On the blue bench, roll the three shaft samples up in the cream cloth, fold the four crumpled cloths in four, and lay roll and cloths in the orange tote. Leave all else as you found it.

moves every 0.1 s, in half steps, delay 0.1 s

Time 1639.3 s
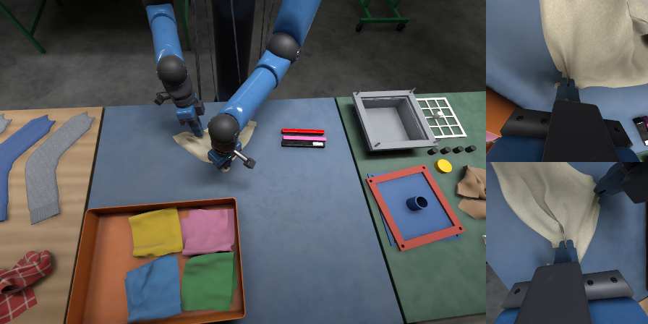C567 R473667345521594473496473404002e439615437 L496674318500600500572500569003e537613387

R492500507 L511496489
R494500507 L510498492
R496500506 L507500495
L503500497498500501495
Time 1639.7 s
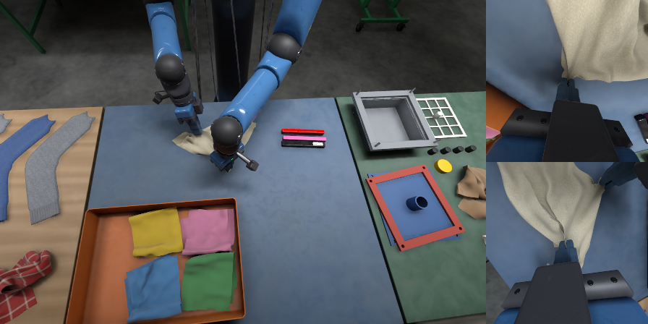C567 R471667346521594473496473404002e439615439 L498673317500600500572500569002e537613386

hold
hold
hold
hold
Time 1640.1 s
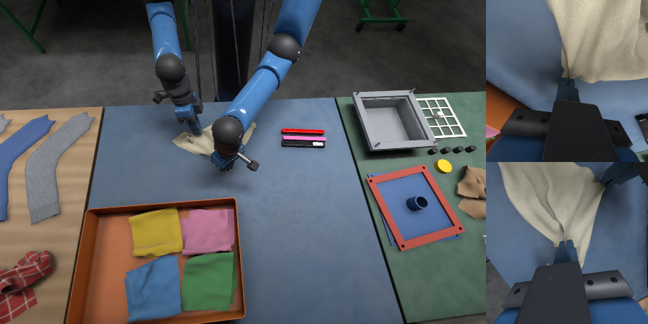C567 R471667346521594473496473404002e439615439 L498673317500600500572500569002e538613386

hold
R500504500503500503500
R503508497507500506500
R505508496507500506500
R505508496507500506500
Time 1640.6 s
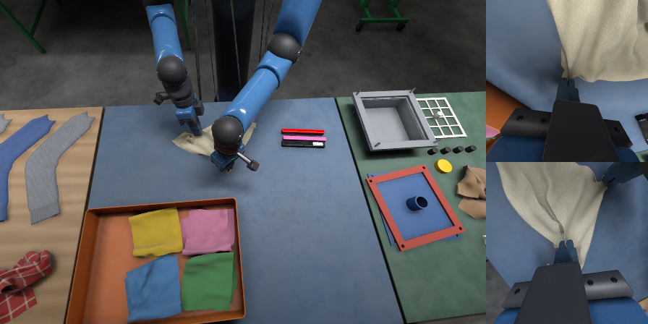C567 R472669345518595476496476403002e439616436 L498673317500600500572500569002e538613386

R504510494509500505500
R502508495509500505514
R501504497
R502500499501500502500
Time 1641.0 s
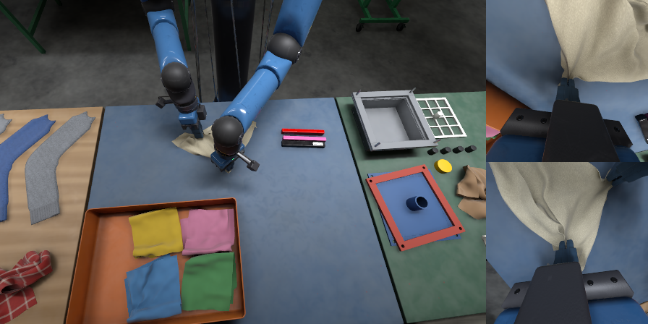C567 R473670344515597481497481402002e440617432 L498673316500600500572500569002e538613386

R501500502
hold
R500500500
R500500500500500500514
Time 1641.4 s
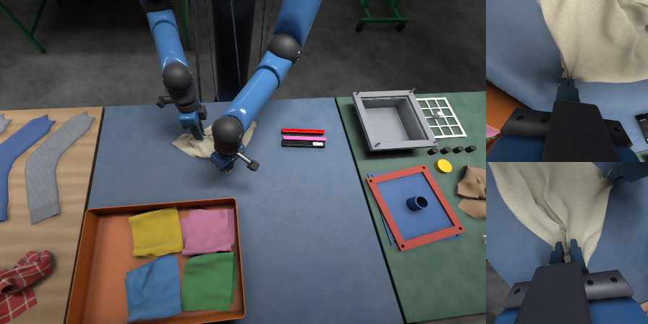C567 R473670345515597481497481402016e440617432 L498673316500600500572500569002e538613386

R500498500
R500496500
R500490500
R497484499500500500506
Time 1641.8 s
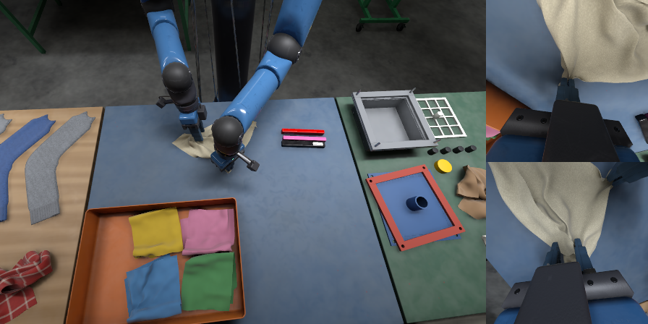C567 R473669345515597481497481402030e440617432 L498673316500600500572500569002e538613386

R488476498503500503500
R480474497507498506500
R469482493512498508500
R460494492516498513503
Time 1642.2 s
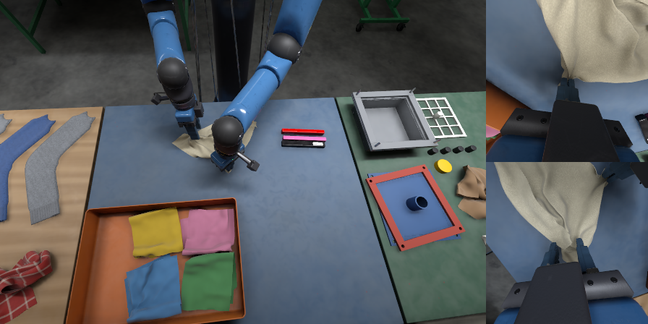C567 R469665344512598484498484401036e441617430 L498673316500600500572500569002e538613386

R458500491519498514500
R458500493519496514500
R467498494513498512500
R480498497507498508500
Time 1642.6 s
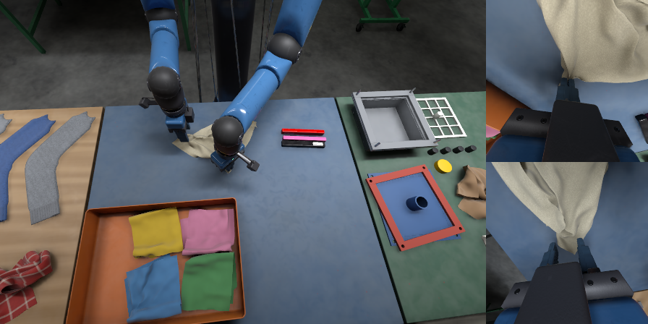C567 R460665342503600497501497400039e444618422 L498673316500600500572500569002e538613386

R489500500
R496500500501500502500
hold
hold
R496512495
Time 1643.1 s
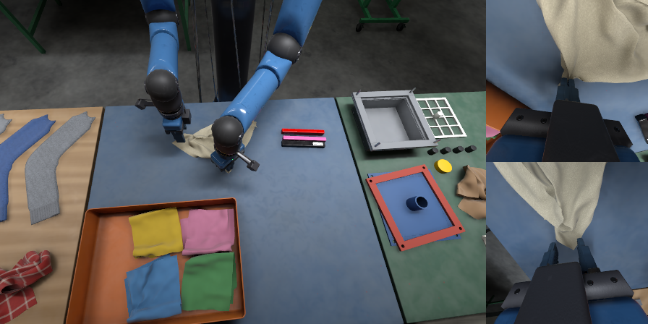C567 R458665342500600500502500400039e444618420 L498673316500600500572500569002e538613386

R492524490500500500497
R489530489
R489530489
R490530491
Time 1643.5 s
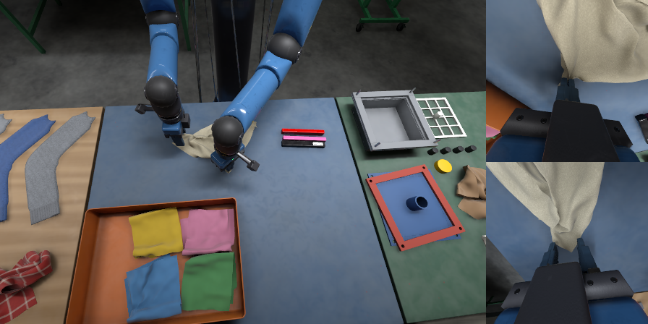C567 R457669340500600500502500400039e445618419 L498673316500600500572500569002e538613386

R493528494
R497520497
R499510498
R500506500
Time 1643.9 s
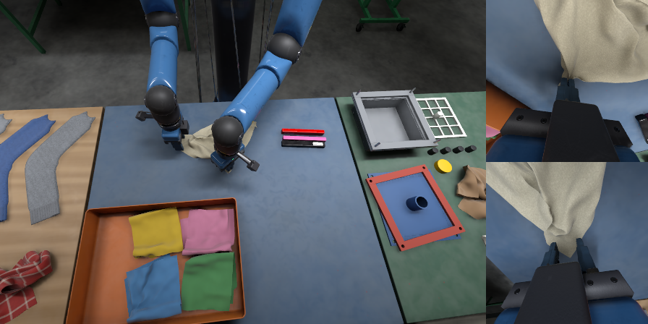C567 R455675339500600500502500400036e445618418 L498673316500600500572500569002e538613386

R500504500
R500504500500500500497
R500504500500500500496
R500504500500500500509
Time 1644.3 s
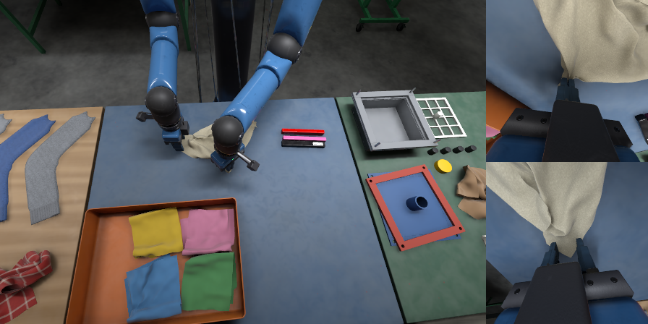C567 R455676339500600500502500400036e445618418 L498673317500600499572500569002e538613386

hold
hold
hold
hold
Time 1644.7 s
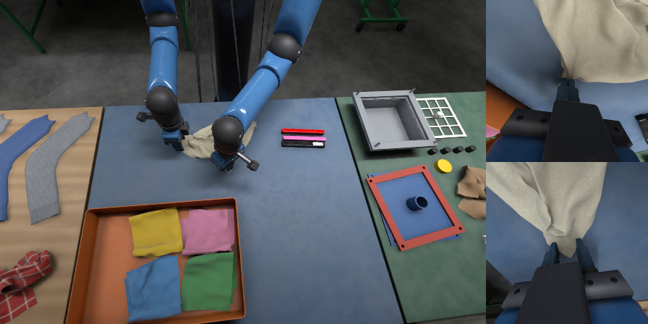C567 R455676339500600500502500400035e445618418 L498673317500600500572500569002e538613386

hold
R498504501500500500492
hold
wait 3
R500504500500500500503
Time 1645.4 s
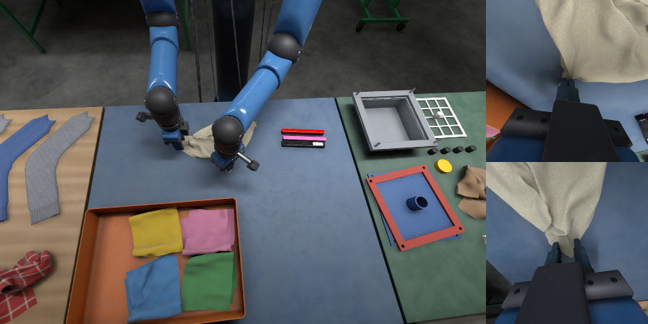C567 R455676339500600500502500400027e445618418 L498673317500600500572500569002e538613386

R500504500500500500496
hold
hold
hold
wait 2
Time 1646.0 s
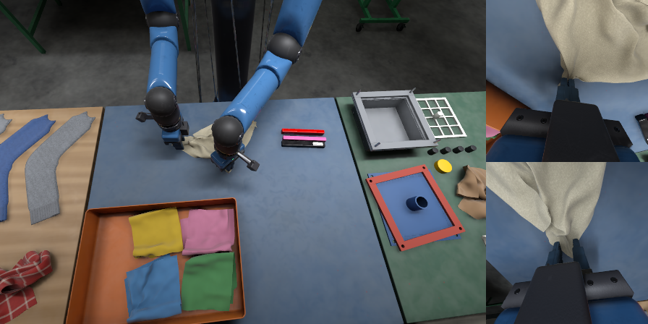C567 R455676339500600500502500400024e445618418 L498673317500600500572500569002e538613386

R501504502500500500493
hold
hold
hold
R500504500500500500494
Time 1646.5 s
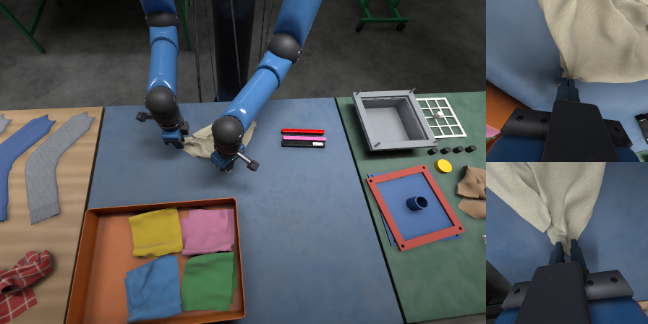C567 R455676339500600500502500400017e445618418 L498673317500600500572500569002e538613386

hold
hold
hold
R498504501500500500494
R498504501500500500494
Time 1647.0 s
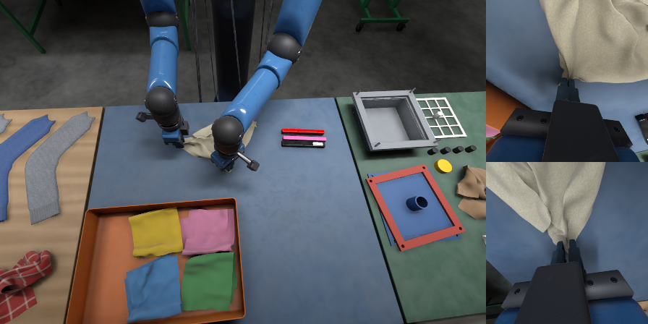C567 R455676339500600500502500400004e445618418 L498673317500600500572500569002e538613386

hold
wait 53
R502498499 L502494499499498498500
R503488497498500501500 L504486499497496499500
R508476493494500500500 L507476497496496500500
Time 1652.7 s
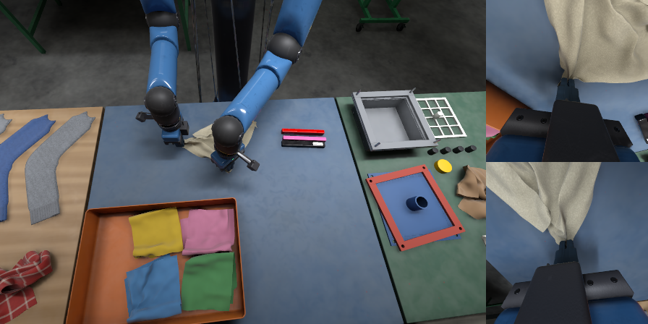C567 R455675339500600500502500400002e445618418 L498673316500600499571500570002e538613386

R511464489492500501500 L513468495494494500500
R514452486489500500500 L517458493490490502500
R515444479487500501500 L519450493487488501500
R516442474485500500500 L520446492486486501500
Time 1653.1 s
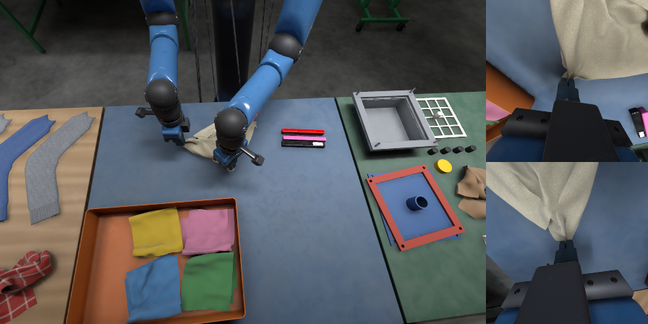C567 R457668336500600494502494400002e445618418 L500666315500600494568505573002e539614388

R517442472483502500500 L522446489484484504500
R517444467483502500500 L523448488483484505500
R516446465480502499500 L523446487482484503500
R516446465480502499500 L525446488480482504500
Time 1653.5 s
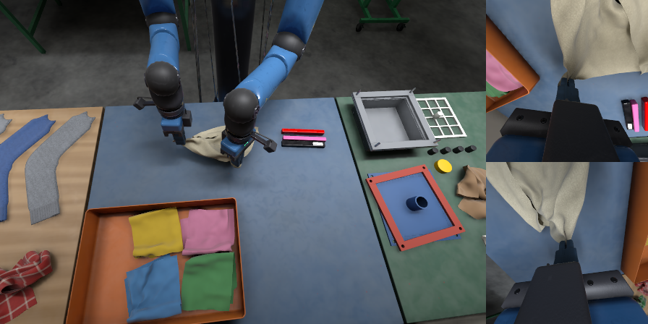C567 R461655330499598481501481402002e445619416 L505654313498598482559516579002e542616392

R516444465480502499500 L525448488480482504500
R518444465480502499500 L523448488481484506500
R516444465480500499500 L523446487481484506500
R517444467481500501500 L523444487480484504500
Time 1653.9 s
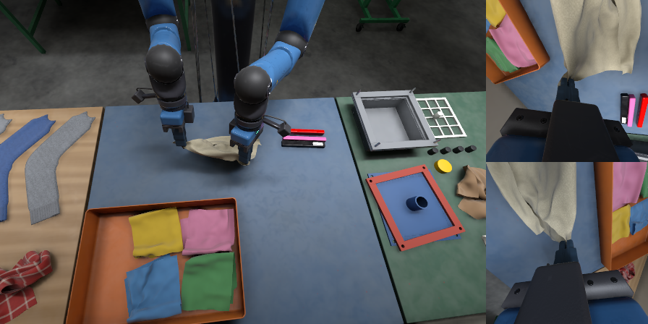C567 R465643322499594467499467406002e446619413 L511642310498594467547530583002e545617396

R517444467481502501500 L523444488481486506500
R518444469482502499500 L522446489483488505500
R519442471482500499500 L522446489483490505500
R517440472481500501500 L520444490481490506500
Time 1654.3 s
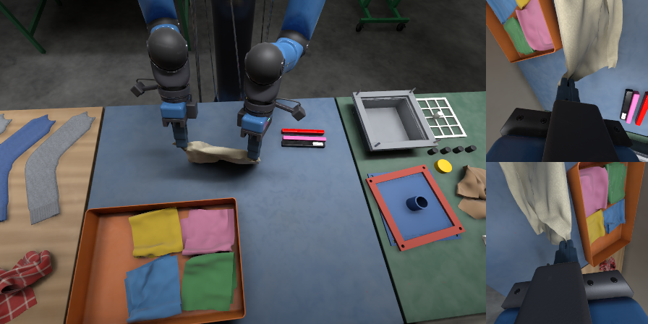C567 R468631315499589454499454411002e447618408 L516630308499589454537543582002e546617398

R517440472481500501500 L520442490481490506500
R519440473480500499500 L520442492481492506500
R517442474480500499500 L520444492481492506500
R515450479485500500500 L516452491484492504500
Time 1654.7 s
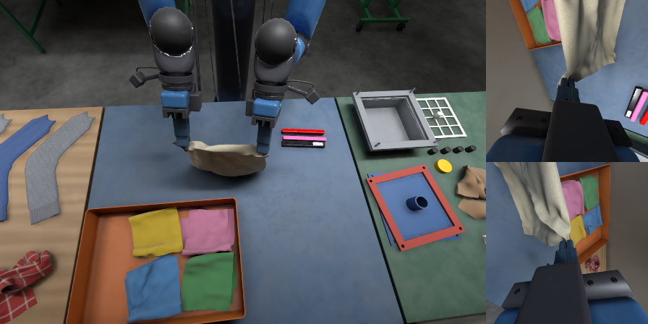C567 R472617309499581442499442419002e450618403 L520617306499581442529556577002e547617399

R512460482487500501500 L512462493488494503500
R507472486492500501500 L509472496490496502500
R505480491494500500500 L506482498
L504492499496500501500
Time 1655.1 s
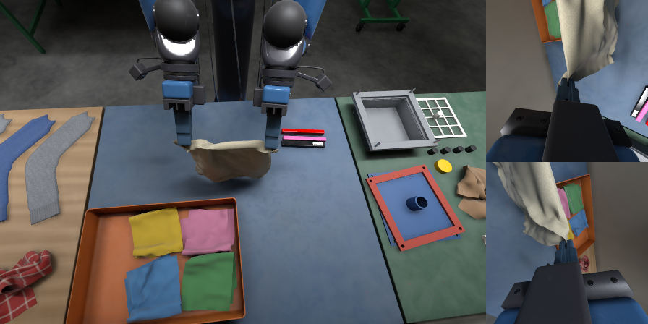C567 R475609305499575434499434425002e452617398 L523609304499575434524564573002e547617399

R500496500 L502496499498500501500
hold
hold
hold
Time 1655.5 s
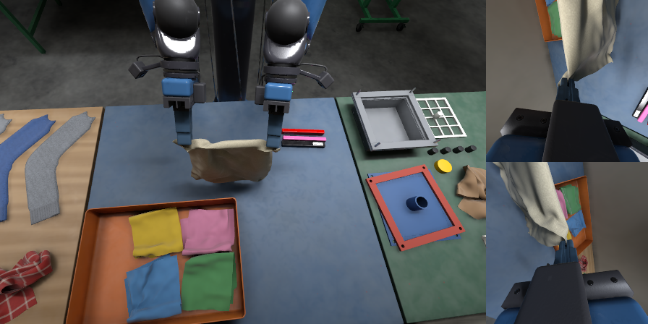C567 R475607304499574433499433426002e452617398 L524607304499574433524565572002e547617398

hold
hold
R500500500
hold
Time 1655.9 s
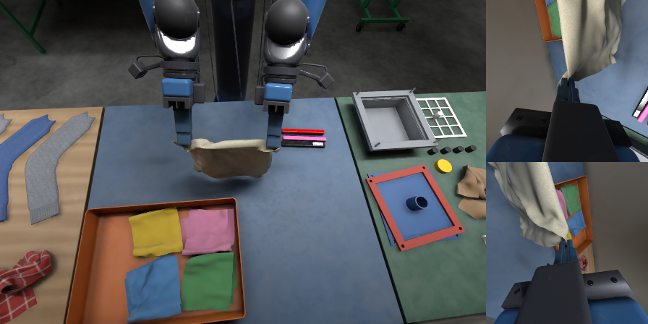C567 R475607304499574433499433426002e452617398 L523608304499574433524565572002e547617398

hold
hold
hold
hold
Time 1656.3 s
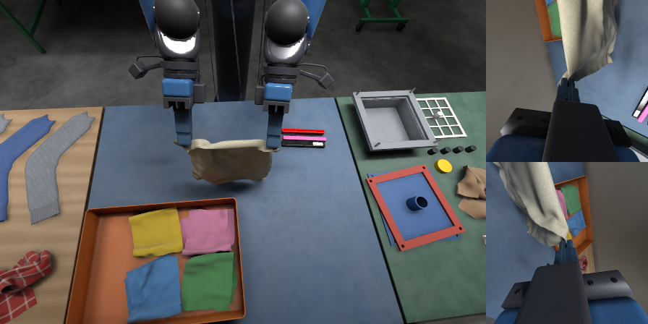C567 R475607304499574433499433426002e452617398 L523608304499574433524565572002e547617398

hold
hold
hold
hold
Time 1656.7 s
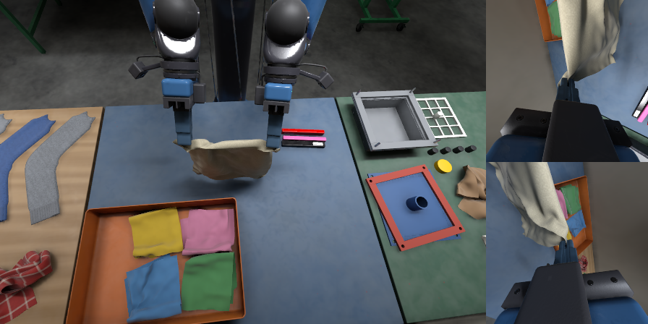C567 R475607304499574433499433426002e452617398 L523608304499574433524565572002e547617398

hold
hold
hold
hold
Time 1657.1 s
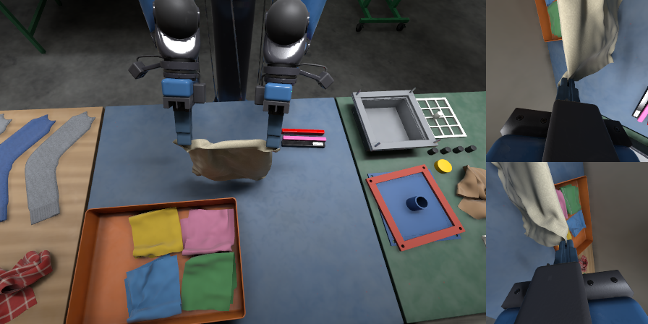C567 R475607304499574433499433426002e452617398 L523608304499574433524565572002e547617398

hold
hold
hold
hold
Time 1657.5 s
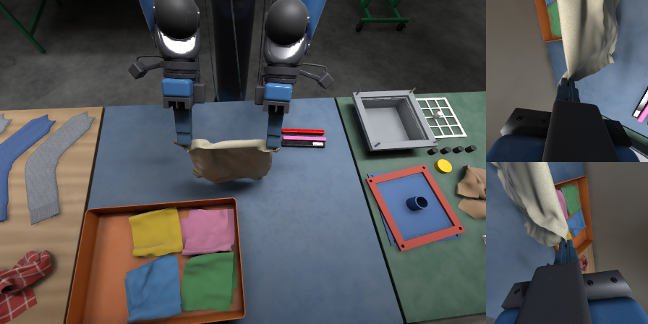C567 R475607304499574433499433426002e452617398 L523608304499574433524565572002e547617398

hold
hold
hold
hold
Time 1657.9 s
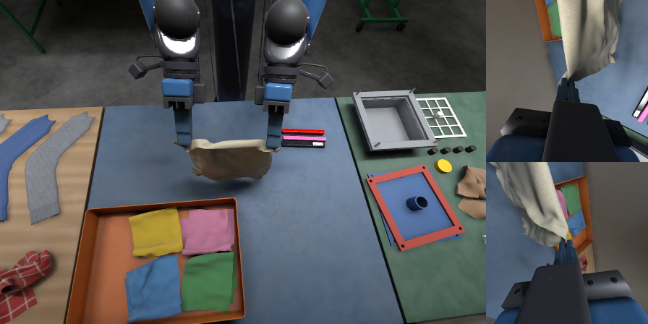C567 R475607304499574433499433426002e452617398 L523608304499574433524565572002e547617398

hold
hold
hold
hold
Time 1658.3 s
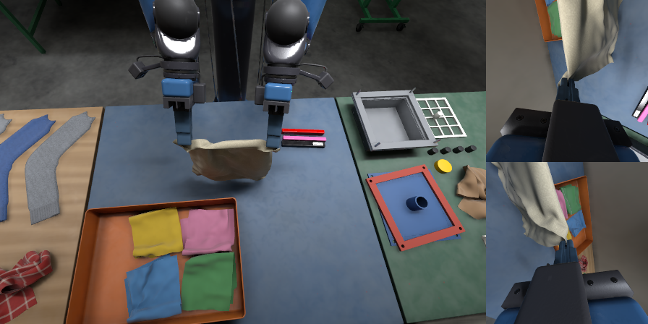C567 R475607304499574433499433426002e452617398 L523608304499574433524565572002e547617398

hold
hold
hold
hold
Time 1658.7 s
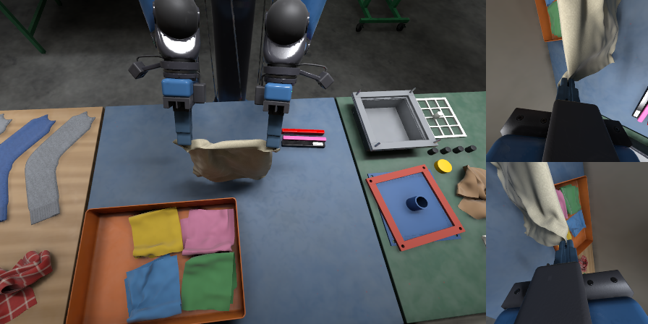C567 R475607304499574433499433426002e452617398 L523608304499574433524565572002e547617398

R499496498 L499496498
R500492494498500501500 L500492496498498501500
R500488489496500500500 L501488491497496503500
R499484487496500500500 L500484485495496504500
R499478481496500500500 L500478478495496504500
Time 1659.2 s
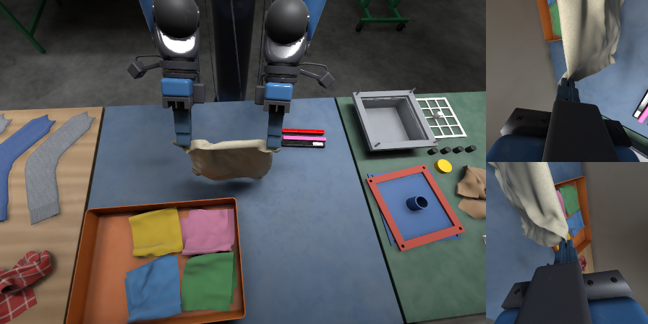C567 R475606303499573432499432427002e453617397 L523606303499573432522566571002e547617397

R500478474494500500500 L499478475494496502500
R501486470 L499484470494498502500
R500492468 L500494468
R500496472 L501498471
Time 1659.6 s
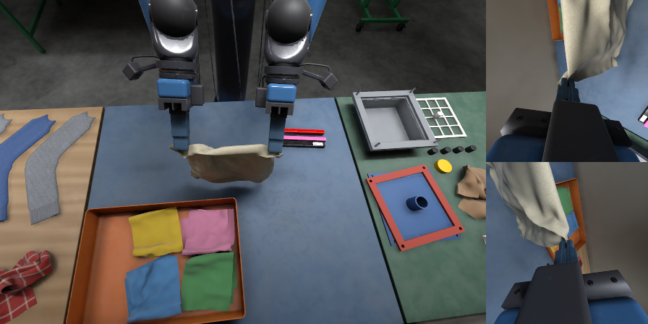C567 R475602297499571430499430429002e455615391 L523602297499571429519570569002e545616391

R499498477 L499498477
R498500484 L500498485
R498500490 L501500491
R499504498 L499506498502500499500
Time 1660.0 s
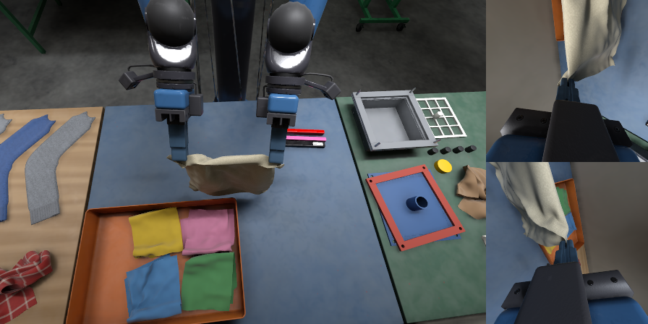C567 R475602292499571430499430429002e455614388 L523602292499571429519570569002e544615389

R501512502504500500500 L499512503504498500500
R500526506509500501500 L500524504507498501500
R501534508511500500500 L501534508511500500500
R500544515513500499500 L502544516514500499500
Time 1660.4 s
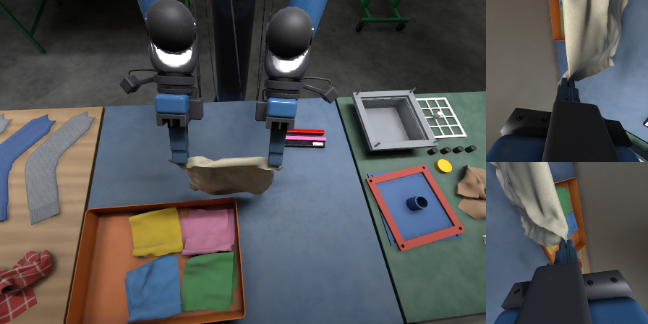C567 R475605292499573432499432427002e455614388 L523605292499573431518568571002e544615389

R499548524515500500500 L501548523515500500500
R500548532515500500500 L500548532515500500500
R500544539514500499500 L500546539515500500500
R500544543513500499500 L499542541513500499500
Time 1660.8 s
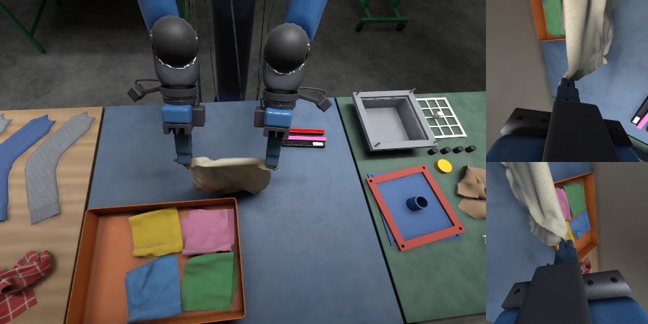C567 R475615297499580440499440420002e453616392 L523615297499580440519559578002e546616392

R502542542513500499500 L500542543513500499500
R501542540513500501500 L502542542513500499500
R501542540513500501500 L501542540513500501500
R501542540513500499500 L501542540513500501500
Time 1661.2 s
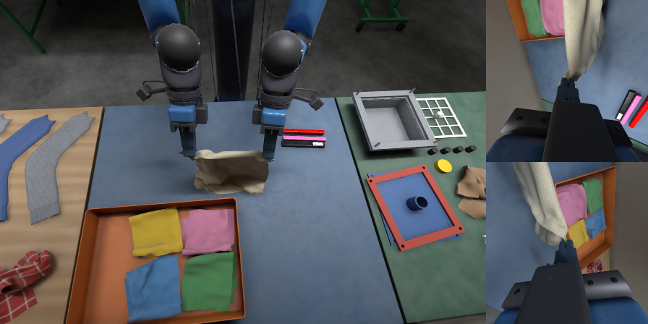C567 R475624306499585448499448415002e451617399 L524625306500585448519551584002e548617400

R499542541513500499500 L501542540513500499500
R499542541513500499500 L501542540513500499500
R500542543513500499500 L500542543513500499500
R500540543513500501500 L500540543513500499500
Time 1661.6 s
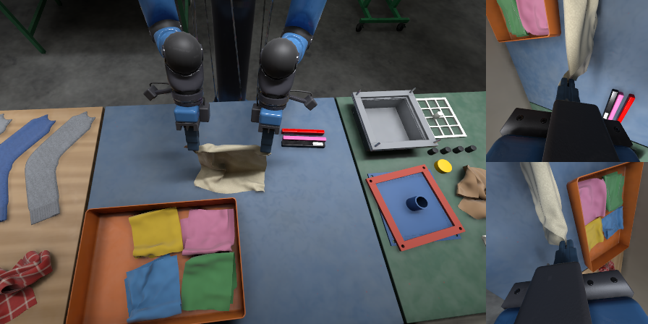C567 R475634315500590456499456410002e449618406 L524634315500590456519543588002e550618406

R502538542513500501500 L502540542513500501500
R502540542513500499500 L502540542513500501500
R500540543511500500500 L500538543513500499500
R500538543511500500500 L500538543511500500500
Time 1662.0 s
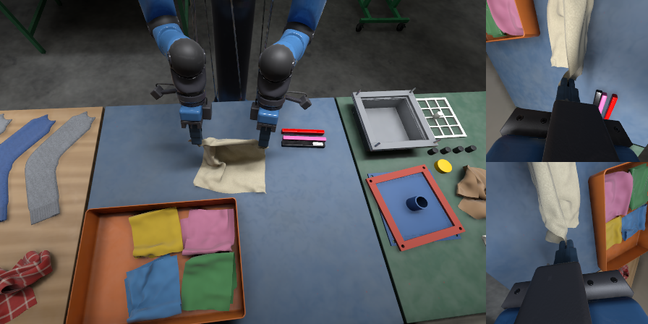C567 R476643324499594465499465406002e446619412 L524643324499594465519535592002e553619413

R500538543513500499500 L500540543511500500500
R500540543513500499500 L501540545513500499500
R501540545511500500500 L503540544513500499500
R500538543511500500500 L502538542511500500500
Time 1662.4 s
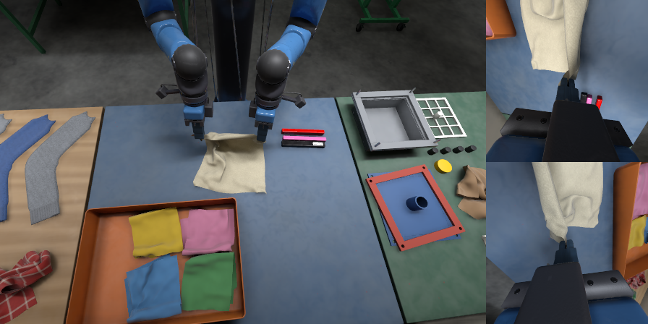C567 R476651334500596474499474404002e443618418 L524652334500596473519526595002e556618419

R500538543513500499500 L500538543511500500500
R501538545513500499500 L501538545513500499500
R501536545511500500500 L502538547513500501500
R501536545511500500500 L501536545512500502500
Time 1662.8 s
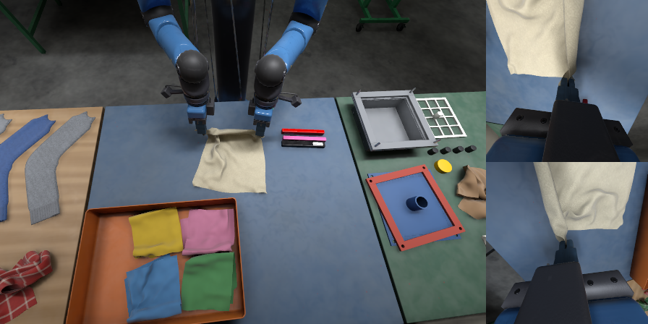C567 R476661345500599483499483401002e439618425 L524662345500599483519517597002e560617426

R501536545511500500500 L501534545511500500500
R500536548513500499500 L500534548513500499500
R500532548513500499500 L502532547513500499500
R500524543513500499500 L502524542513500499500
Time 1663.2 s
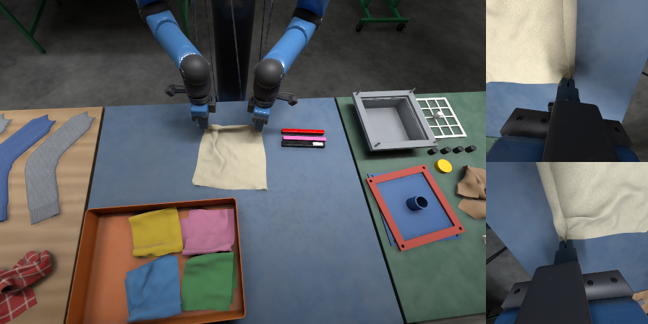C567 R476668354500600490499490400002e437617429 L524668353500600490519509598002e562617429

R501516536511500500500 L500518537511500500500
R500510526509500501500 L500512526509500501500
R500506517506500500500 L500506517506500500500
R501504508 L501502508
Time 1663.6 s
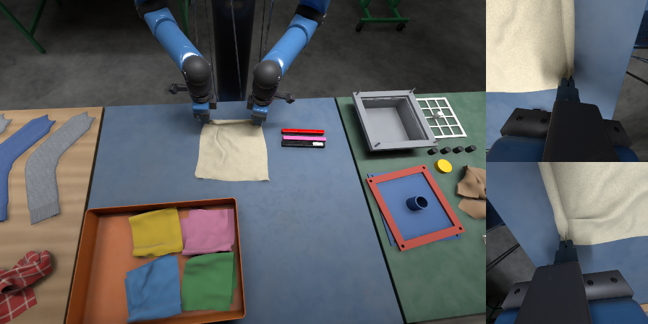C567 R476672362500600498499498400002e435616431 L524673361500600498519502598002e564616432

hold
hold
hold
R500500500 L501502502
R499502503501500502514 L501504502500500500514
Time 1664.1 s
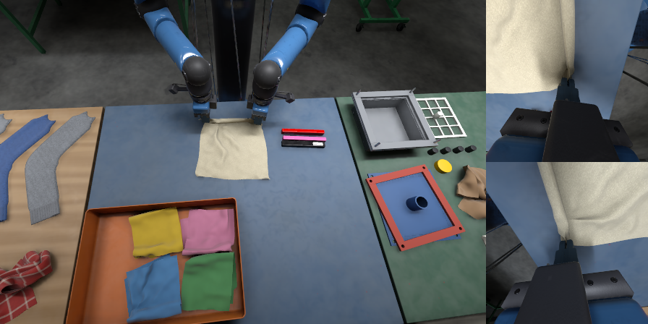C567 R476673363500600500499500400002e435616431 L525673362500600499519500598002e564616432

R499504503 L501504502
R499502503500500500530 L501504502500500500530
R499502503 L501502504
R501500504500500500540 L500500504500500500530
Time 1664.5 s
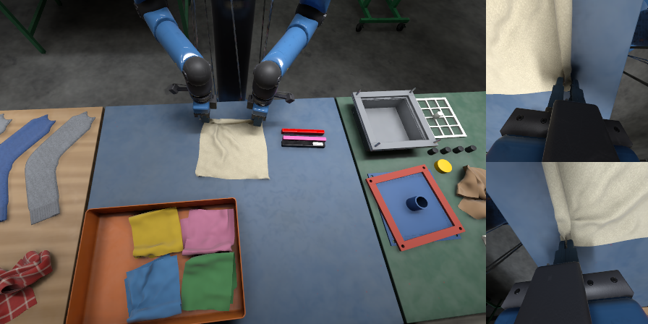C567 R476673363500600500499500400010e435616431 L525674363500600499519501598024e564616432

R502500506500500500528 L500500504
R500500504500500500520 L500500504500500500507
R499498503 L500498504
R501498502
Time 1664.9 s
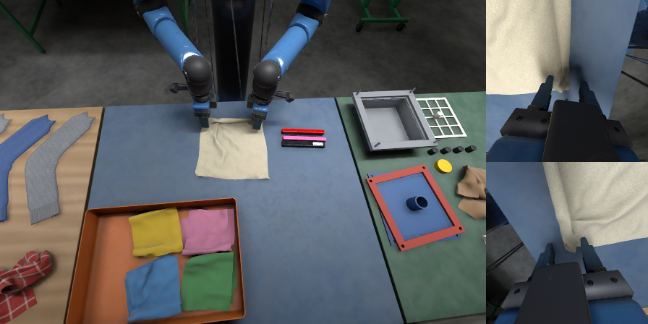C567 R476673364500600500498500400052e434616432 L525674364500600499519500598052e565616433

R501500502
hold
hold
R500494500 L500496500
R501490497500500500493 L499490498500500500493
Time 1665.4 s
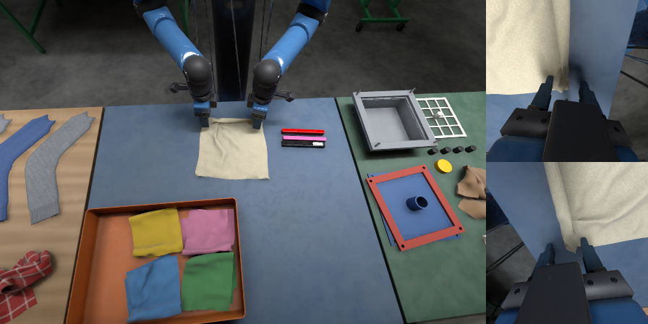C567 R476673364500600500498500400052e434616432 L525674364500600499519500598052e565615433

R503486490502500499500 L498486490502496499500
R505486485504500500484 L499484481504492500484
R508490482504500500500 L497490477506488500500
R509498479506500500474 L497496475506486500475
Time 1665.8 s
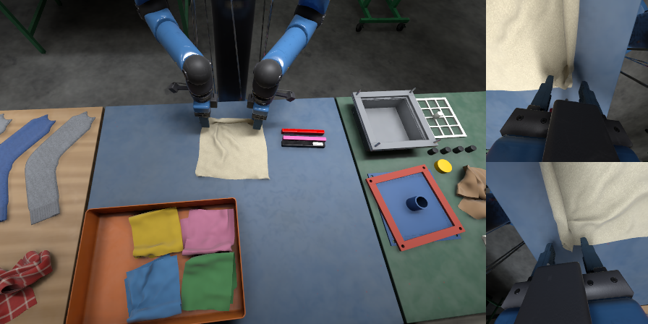C567 R477671362500600502499502400045e436617430 L524671361500600501515498599048e563616431

R512500476506500500500 L496500474506484500500
R511502478506500500493 L499502475506484500491
R507510484504500500500 L499508481504488499500
R503518492 L498518490502494499500
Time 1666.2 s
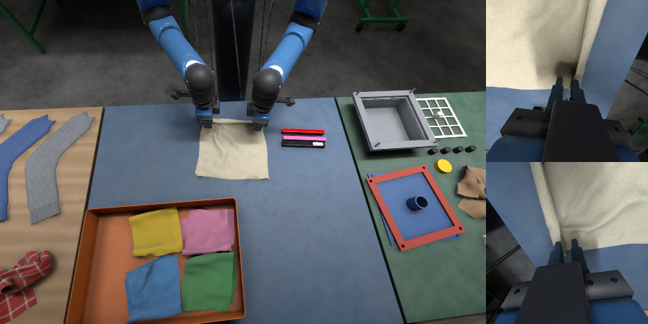C567 R479671357500600506499506400019e440618424 L524671356500600506503494600019e559618425

R501518497 L499518496
R502512499 L500512500
R500508500 L500508500
R500506500 L500508500
